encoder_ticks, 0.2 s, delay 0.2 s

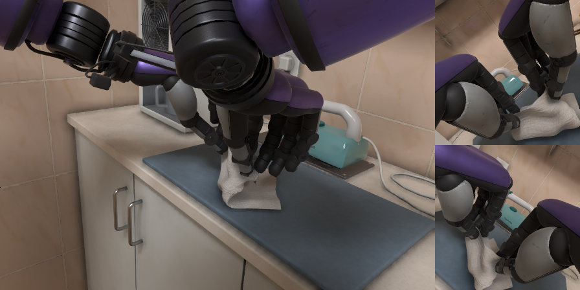R joints -50 145 53 127 49 -84 130, 778 -285 942, 33 -4 -94, 81 -49 31, 0, tips 26 68 219, 37 90 221, 7 88 218, -22 88 213, -48 92 191. L joints 118 5 -127 78 -133 -6 -109, 871 -235 942, 19 -42 -89, -37 80 -47, 0, tips 27 -68 218, 38 -92 221, 7 -93 220, -22 -88 213, -48 -92 192. Torso joints 338. Camera 169 -256 1204, 93 5 -37, 8 -99 7
1481,3695,2647,3491,2610,1094,3524,0,26,68,219,37,90,221,7,88,218,-22,88,213,-48,92,191,3391,2103,605,2941,532,1979,811,0,27,-68,218,38,-92,221,7,-93,220,-22,-88,213,-48,-92,192,338

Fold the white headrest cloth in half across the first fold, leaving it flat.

1464,3696,2636,3511,2542,1048,3546,0,29,96,209,35,73,215,8,84,216,-22,88,213,-48,92,191,3368,2100,629,2928,527,1997,796,0,29,-95,208,35,-74,214,8,-86,216,-22,-88,213,-48,-91,192,337
